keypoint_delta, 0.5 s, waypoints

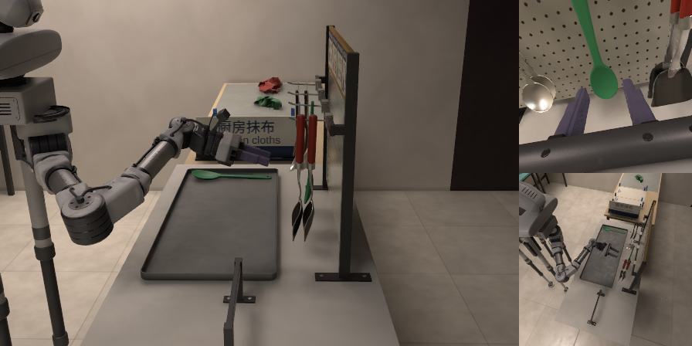R 8 460 1405, 95 30 -5, -5 -1 -100, 44. Base. Camera 686, 0 34 94, 100 1 0

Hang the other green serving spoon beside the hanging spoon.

R518511690444596502444596502 B500500500
